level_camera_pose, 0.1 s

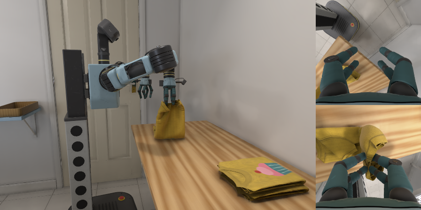R 61 167 1026, 1 97 -25, 5 -25 -97, 1, tips 18 -10 128, 19 7 128, -19 7 128, -19 -9 128. L -90 179 1427, 0 100 0, 53 0 85, 47, tips 18 32 131, 19 -32 131, -19 -32 131, -19 31 131. Base. Camera 1140, 0 17 99, 100 0 0
R515542506501597475505475403001t500500500i500500500m500500500r500500500 L478545607500600500553500585047t500500500i500500500m500500500r500500500 B500500500

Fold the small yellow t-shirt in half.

R515542508501597474505474404000t501518491i500472481m500471480r500529481 L478545607500600500553500585048t500499500
